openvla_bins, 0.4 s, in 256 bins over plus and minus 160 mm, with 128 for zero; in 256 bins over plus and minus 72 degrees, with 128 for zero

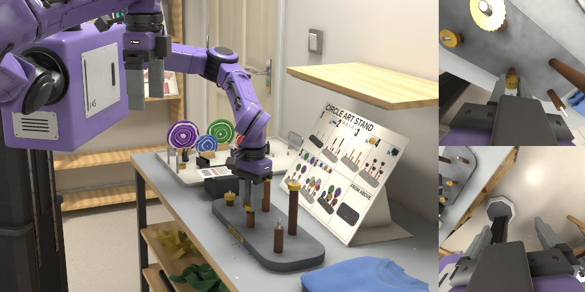R -134 -91 1069, 0 95 30, -23 29 -93, 94. L 80 145 1447, 0 95 30, 69 22 -69, 27. Base. Camera 665, 0 -95 -30

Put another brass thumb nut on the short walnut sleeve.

128 128 128 128 128 128 255 128 131 129 128 187 147 52 128 128 128
